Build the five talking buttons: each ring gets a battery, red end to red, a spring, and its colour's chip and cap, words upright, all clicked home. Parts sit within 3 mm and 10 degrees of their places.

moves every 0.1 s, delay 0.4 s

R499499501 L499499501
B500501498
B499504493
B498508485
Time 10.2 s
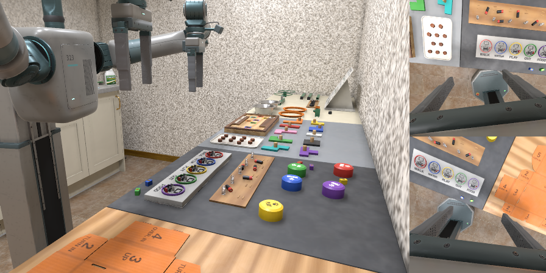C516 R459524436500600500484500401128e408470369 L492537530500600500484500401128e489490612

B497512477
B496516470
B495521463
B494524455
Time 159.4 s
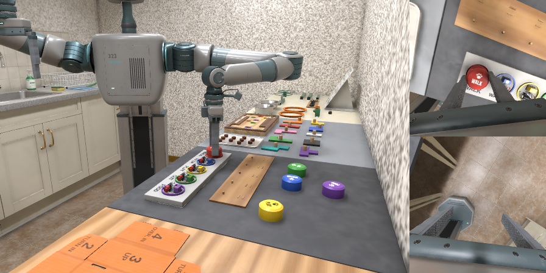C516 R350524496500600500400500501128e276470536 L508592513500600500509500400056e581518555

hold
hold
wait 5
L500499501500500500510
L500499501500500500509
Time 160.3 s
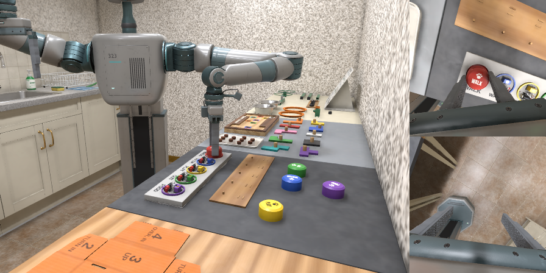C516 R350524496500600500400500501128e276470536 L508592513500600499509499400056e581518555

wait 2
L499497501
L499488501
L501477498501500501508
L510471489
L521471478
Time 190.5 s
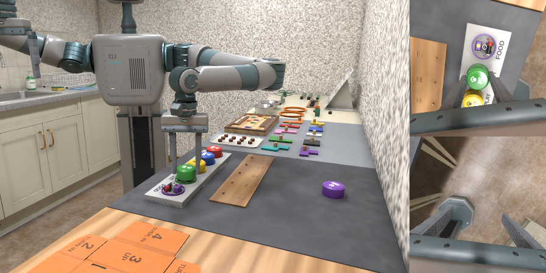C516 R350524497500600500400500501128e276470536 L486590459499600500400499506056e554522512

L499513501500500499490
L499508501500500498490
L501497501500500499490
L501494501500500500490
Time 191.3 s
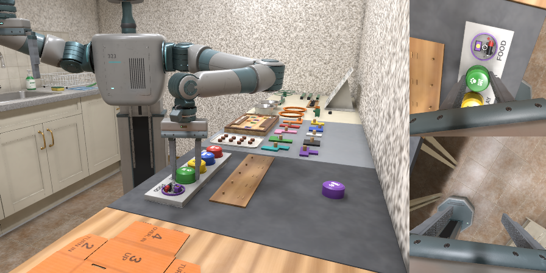C516 R349524496500600500400500501128e276470536 L486594459500600500400500506057e553523511

hold
hold
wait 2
L501499501500500500510
L501499501500500500508
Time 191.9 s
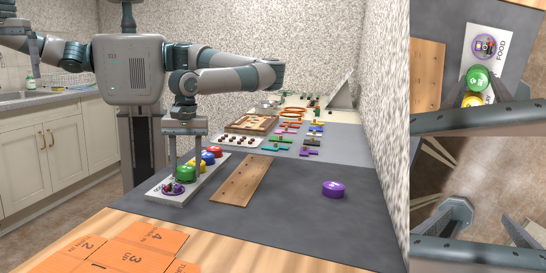C516 R349524496500600500400500501128e276470536 L486592459500600500400500506056e553522511

hold
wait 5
L500498501
L500492501
L500485501
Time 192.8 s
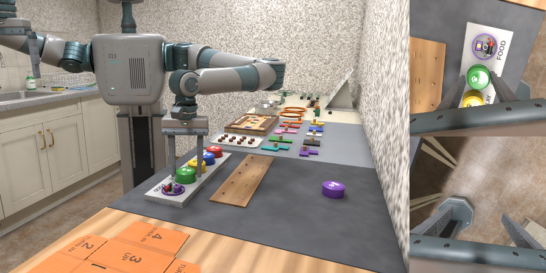C516 R350524496500600500400500501128e276470536 L486592459500600500400500506064e553522511

L499480501
L499480501
L499486501
hold
L500497501
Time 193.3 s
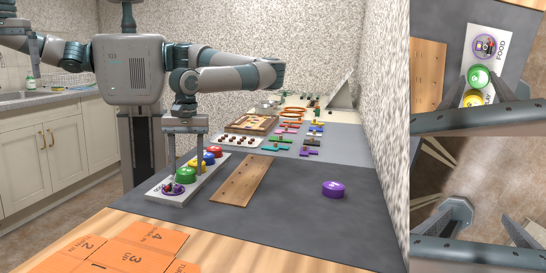C516 R350524496500600500400500501128e276470536 L486590459500600500400500506064e554521511

hold
hold
L500499501500500500460
L500499501500500500460
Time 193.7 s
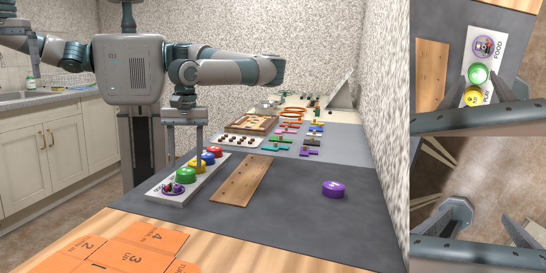C516 R349524496500600500400500501128e276470536 L486585459500600500400500506064e553519511

L500499501500500500460
L500499501500500500474
hold
hold
L500501501
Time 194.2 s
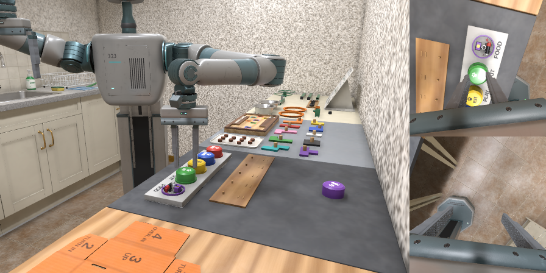C516 R350524496500600500400500501128e276470536 L486585459500600500400500506026e553519511

L500505502
L500509502
L500511502
L500512501
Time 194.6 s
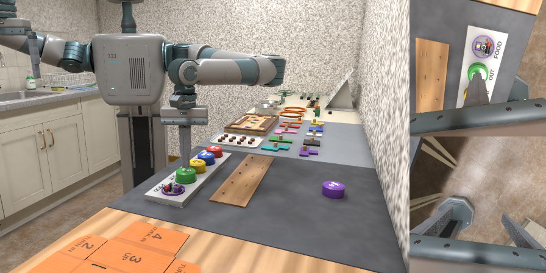C516 R350524496500600500400500501128e276470536 L486585459500600500400500506000e553519511

L499513501
L500515501
hold
hold
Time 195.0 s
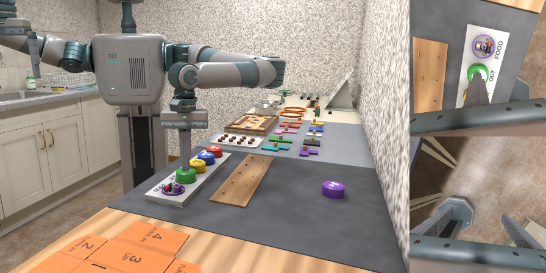C516 R350524496500600500400500501128e276470536 L486587460500600500400500506000e553520511

L500514501
hold
hold
L500505501
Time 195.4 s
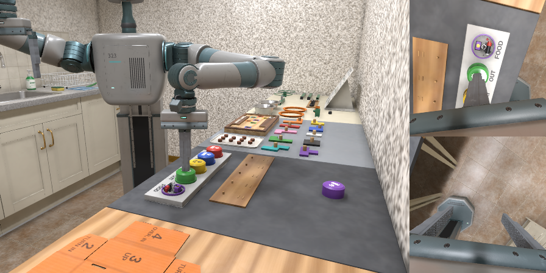C516 R349524497500600500400500501128e276470536 L486588460500600500400500506000e553521511

L502495500500499500540
L514486498499495500540
L529478496499490500540
L549476495499484500534
L562481493500481501500
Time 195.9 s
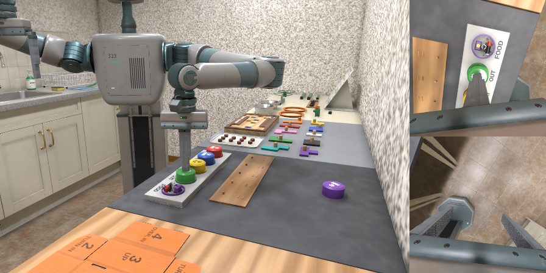C516 R349524496500600500400500501128e276470536 L486588459500600500400500506008e553521511

L571488491500479500500
L573492489500479500500e522492526
L573495489500479500500e520492525
L573496489500479500500
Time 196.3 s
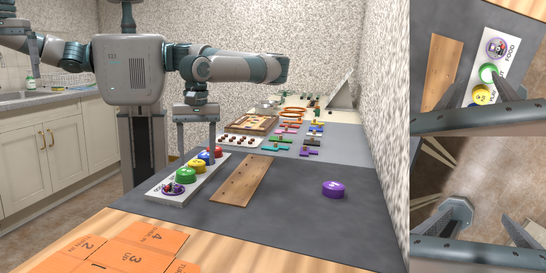C516 R349524497500600500400500501128e275470536 L500581457500600499401500490073e560517518

L574498490499478499500
L574499490499478499500
L574501490500478499500
L573502489500479499500
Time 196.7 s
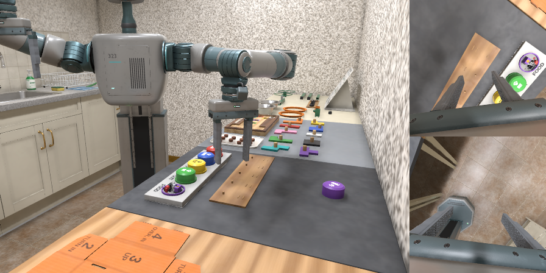C516 R350524496500600500400500501128e275470536 L522579454499600500405499468073e566515525

L573504489500479499500
L572506489499479499500
L568508490499480499500
L563510491499481499500
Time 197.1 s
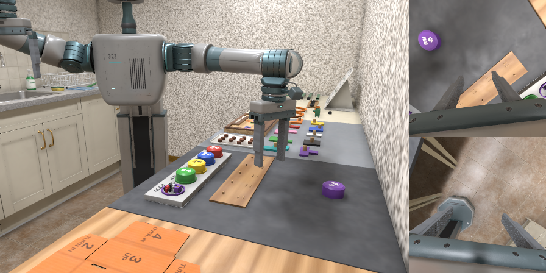C516 R350524497500600500400500501128e276470536 L551579450499600500419500441073e571515532

L553512492500484499500
L543513494500488499500
L528513495500493498500
L516512498
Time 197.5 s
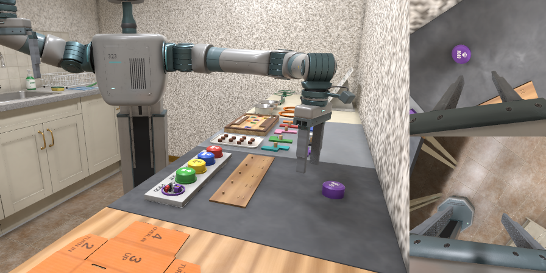C516 R350524496500600500400500501128e276470536 L576582446499600500436499423073e570516531

L506507499
L502503500
hold
hold
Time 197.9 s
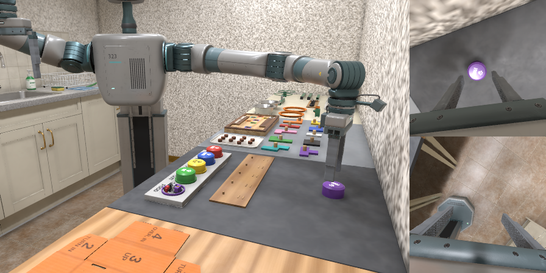C516 R350524496500600500400500501128e276470536 L588587444500600500445500417073e567517527

hold
hold
hold
L498498502
hold
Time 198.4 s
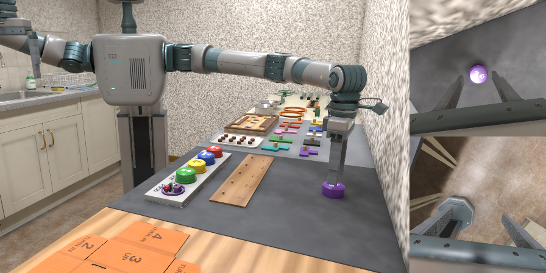C516 R350524496500600500400500501128e276470536 L589588444501600500445500417073e567518526

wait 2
L498505501
L498513500
L498518500
L499518501
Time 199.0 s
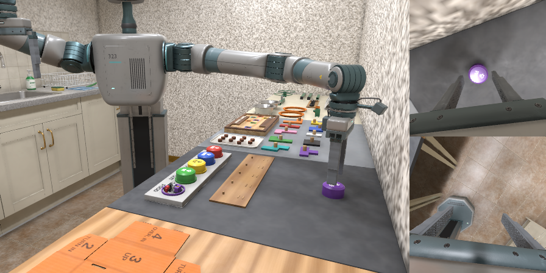C516 R350524496500600500400500501128e276470536 L589588444501600500445500417073e567518527

L499514501
L499510502
L499505501
L499502501
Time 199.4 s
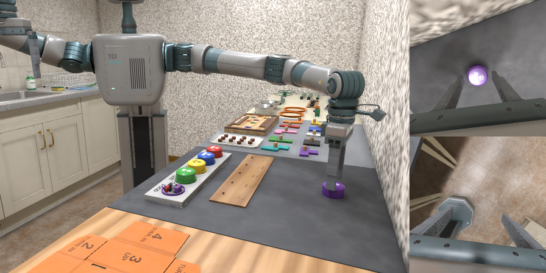C516 R350524496500600500400500501128e276470536 L588594444500600500445500417073e567520526

hold
hold
hold
L500498501499500500460
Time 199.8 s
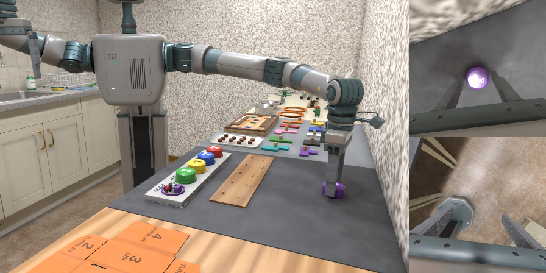C516 R350524496500600500400500501128e276470536 L588597444500600500445500417073e566521526

L500498501499500500460
L500498501500500500460
L499499501500500500490
L499499501500500500490
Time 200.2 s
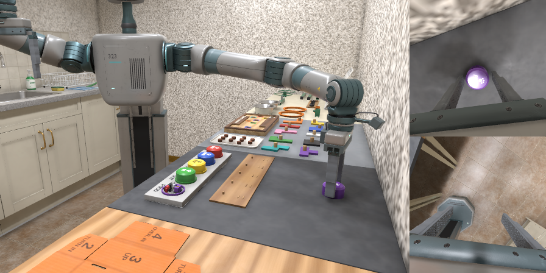C516 R350524496500600500400500501128e276470536 L588597444501600500445500417056e566521526

L499499501500500500490
hold
hold
hold
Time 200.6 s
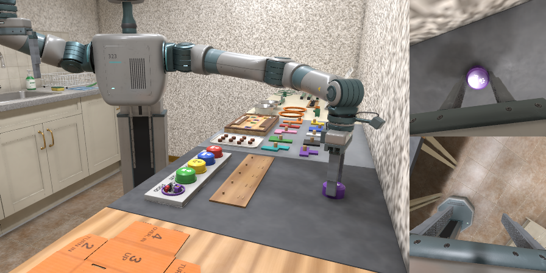C516 R350524496500600500400500501128e276470536 L588597444500600500445500417056e566521526

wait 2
L499493501
L496488501499498501500
L484479501499490501500
L469474501500479500500e504489505
L450472501500469500500e505488506
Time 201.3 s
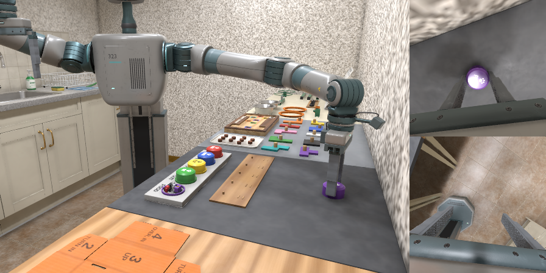C516 R350524496500600500400500501128e276470536 L588597444500600500445500417056e566521526

L436475500500463500500e502490502
L427480500500459501500
L423483500500457501500
L421485500500456501500
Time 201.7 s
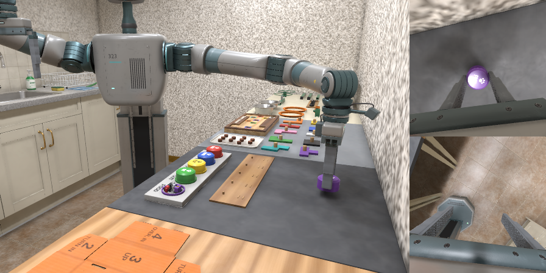C516 R350524497500600500400500501128e276470536 L580589443501600499463499407056e569518529

L420486500500456501500
L419488500500456501500
L419490500501455501500
L420492500501455501500
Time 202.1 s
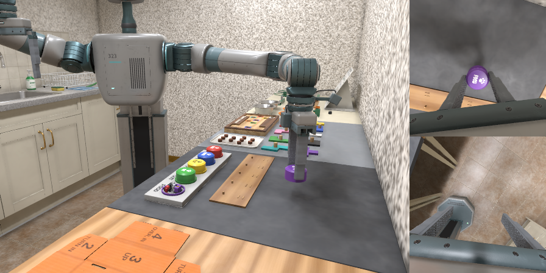C516 R350524496500600500400500501128e276470536 L554583443501600499512499401056e568516528

L420493500500455501500e472500468
L420494501500456501500e470500468
L421496501500456501500
L425498501500458501500
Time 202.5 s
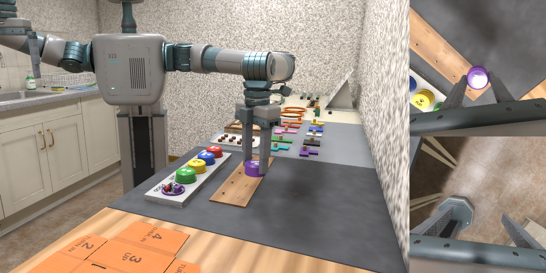C516 R350524496500600500400500501128e276470536 L526580442501600500561499421056e562517520

L430501500500460500500
L439504500500467500500
L449507500500474500500
L465509501499484500500
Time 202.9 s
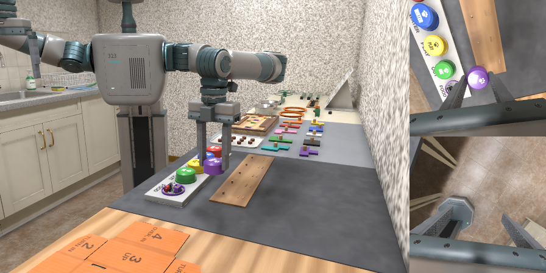C516 R350524496500600500400500501128e276470536 L499578442501600500593500463056e551517509

L479510501
L490508501
L497504501500500501500
hold
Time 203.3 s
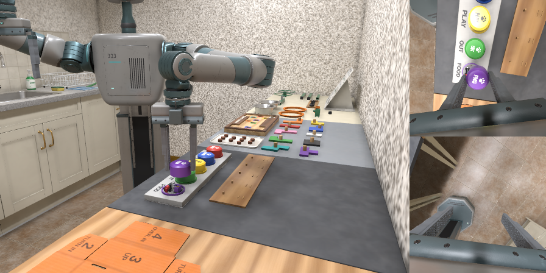C516 R349524496500600500400500501128e276470536 L480581441501600501600499496056e540519500

hold
hold
hold
L501499501
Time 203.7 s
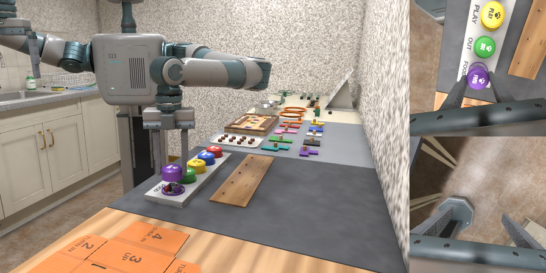C516 R349524496500600500400500501128e275470536 L477583442501600500600499498056e539521500

L502499501
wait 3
L500506500
L500513500
L500518500
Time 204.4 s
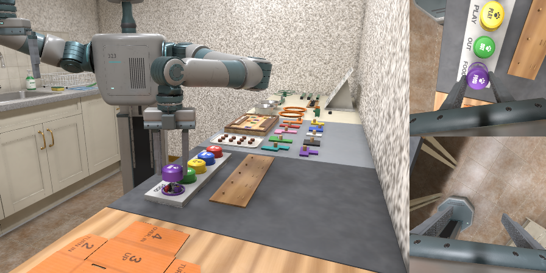C516 R349524496500600500400500501128e275470536 L478583442500600500600500497056e539521500

L500517501
L501515501
L501512501
L501511501
